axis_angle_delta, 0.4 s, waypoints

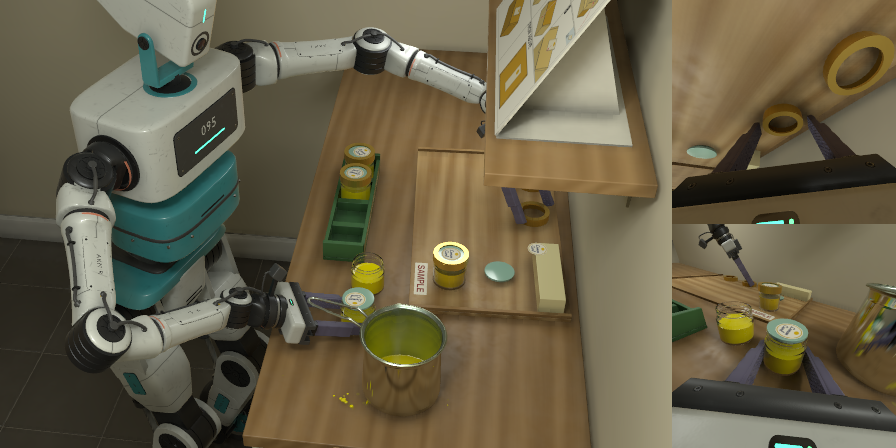R 486 -28 21, 67 66 -34, 70 -71 0, 65. L 680 451 31, 50 -18 -85, 35 94 0, 86. Base. Camera 1087 -1220 1290, -38 69 -61, 88 47 -1

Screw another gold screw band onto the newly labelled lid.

right position: 0.0 0.1 0.0; rotation: -0.16 0.12 -0.98 0.7; gripper: 5.4
left position: 0.0 0.0 -0.2; rotation: 0.49 -0.50 0.72 0.1; gripper: 6.2
base: 0.0 0.0 0.0
